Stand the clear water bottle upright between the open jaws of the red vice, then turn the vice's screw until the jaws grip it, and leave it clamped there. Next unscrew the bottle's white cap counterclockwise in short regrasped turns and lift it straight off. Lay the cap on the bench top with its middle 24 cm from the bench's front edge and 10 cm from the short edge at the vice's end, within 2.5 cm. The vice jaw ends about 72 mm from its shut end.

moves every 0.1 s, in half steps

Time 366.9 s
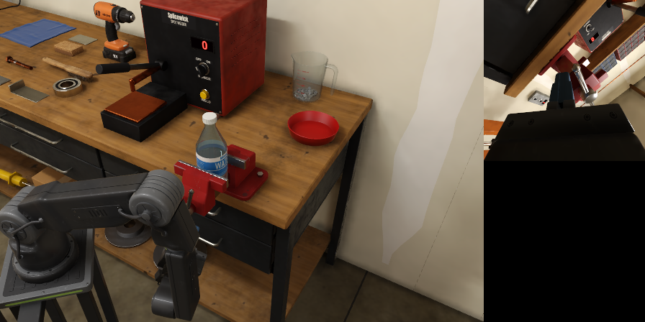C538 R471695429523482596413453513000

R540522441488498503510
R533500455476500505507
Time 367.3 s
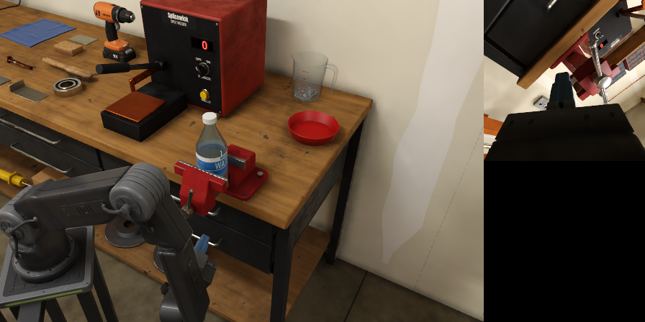C538 R478694420523502597415452521000

R516448498463500508509
R516448500463500508500
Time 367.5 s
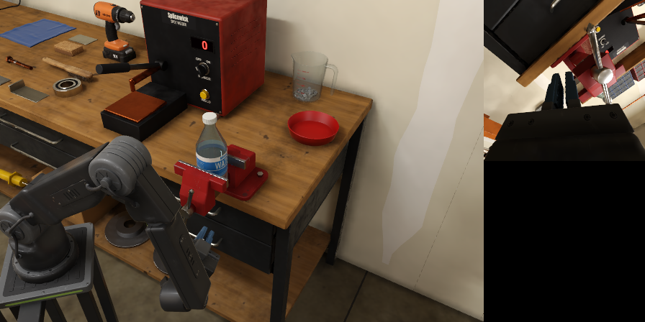C538 R479688420523516596416453528008

R516450500461500509503
R514450498461500509500
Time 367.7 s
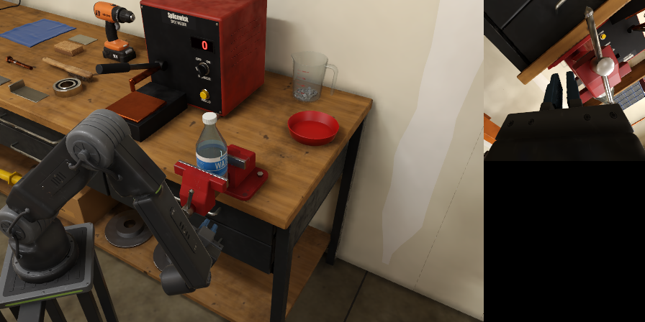C538 R481683420522531593418455534011

R515448496463500508503
R516448498463500508500
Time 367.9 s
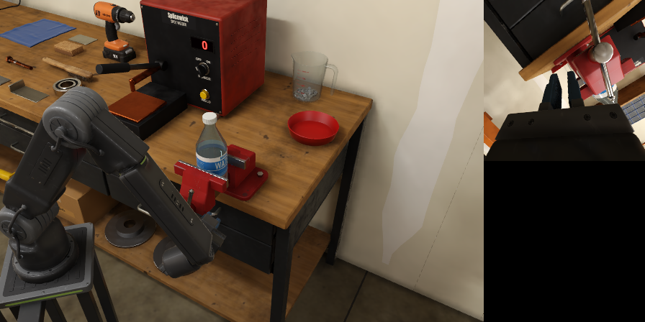C538 R482679420521541589419457539014

R516448498463498508503
R514446498463498508500
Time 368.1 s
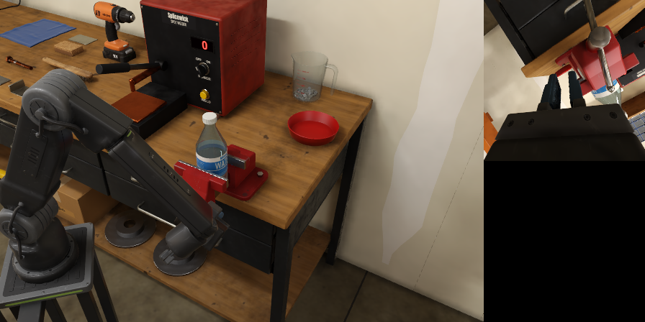C538 R484672419518556581420461546017

R514444498463500508504
R511440503463500508500
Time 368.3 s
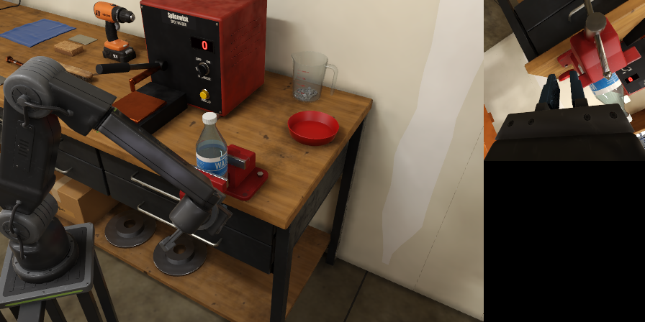C538 R486666419516568572421465551021

R509436510463500508507
R506430521463500508500
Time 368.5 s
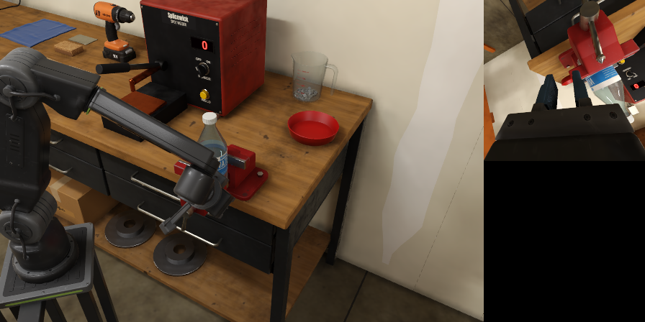C538 R486658420514577562422470555028

R502422531463500508509
R497416542465500508500
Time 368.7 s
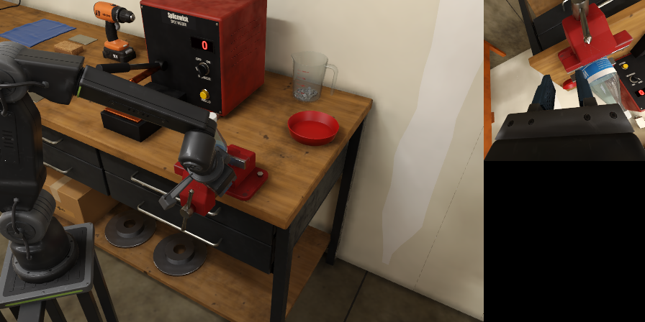C538 R487650424512586550423476559037

R494412552467500507509
R491412557471502506500
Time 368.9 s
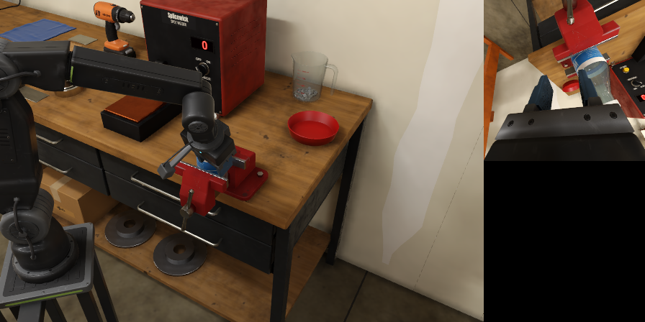C538 R486642428510590542423480560046

R489412559471502508509
R488420561469500509500
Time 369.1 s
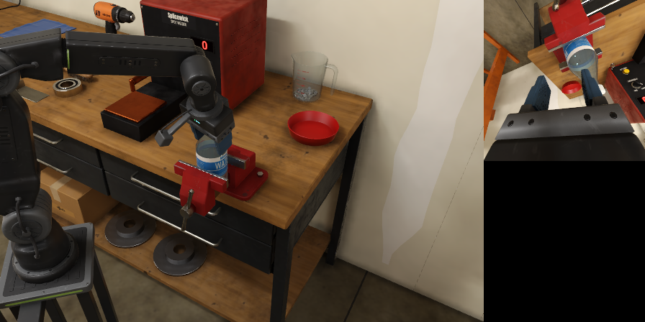C538 R485630436507595529424486563055

R489432565467500509504
R489460565467500507500
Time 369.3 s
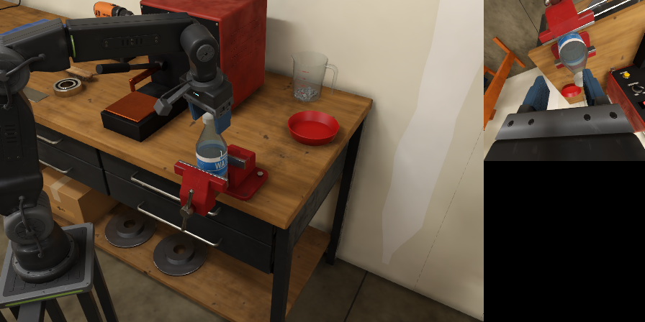C538 R484624443504598517424492565058

R488486561467500507500
R490500546475500507500
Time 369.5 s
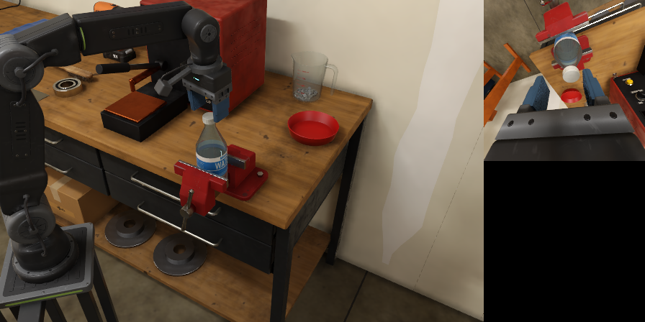C538 R482623450502600505424498565058

R494504531485500504500
R498504515492500502500
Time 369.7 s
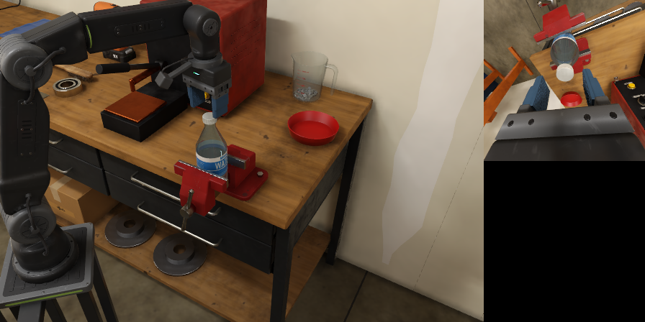C538 R482623452501600500424500565058

hold
hold
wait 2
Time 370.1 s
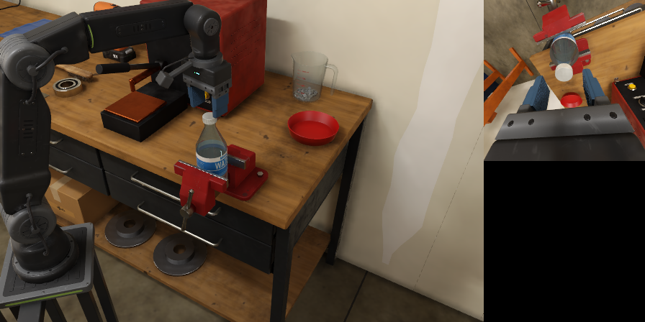C538 R482623452500600500424500565058

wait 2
R499512498500500500491
R499526498500500500485
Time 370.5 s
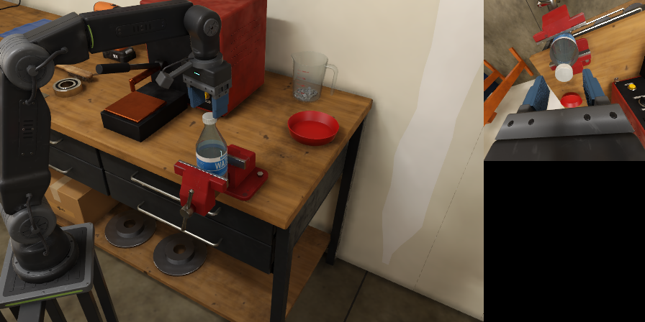C538 R482624452500600500424500565058

R499532498
R500528500500500500460
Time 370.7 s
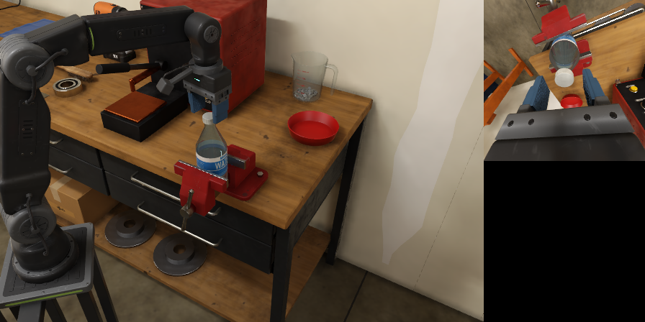C538 R482628452500600500424500565058

R500516500500500500460
R500506500500500500465
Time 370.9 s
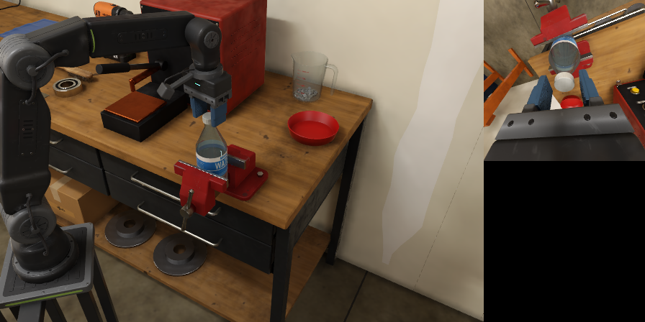C538 R482630452500600500424500566043

hold
hold
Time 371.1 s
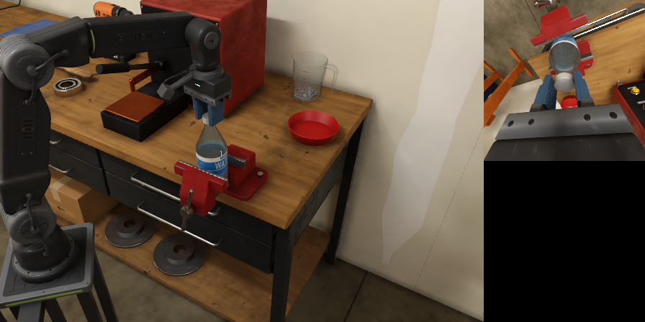C538 R482630452500600500424500566031

hold
R500500500500492500500
